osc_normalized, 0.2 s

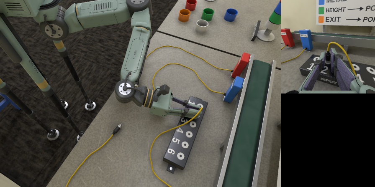R 789 -346 59, 97 -14 -18, -14 -99 1, 14. Camera 633 -666 634, -5 55 -83, 100 6 -1

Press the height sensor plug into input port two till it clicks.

[0.000, 0.000, 0.000, 0.000, 0.000, 0.000, 1.00]
